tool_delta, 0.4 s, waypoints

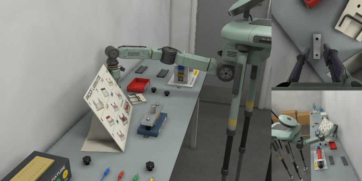R -151 689 1540, 0 100 0, 64 0 -77, 42. Base. Camera 735, -1 41 91, 100 3 0

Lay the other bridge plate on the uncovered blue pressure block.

R500500525500500500500 B500500500
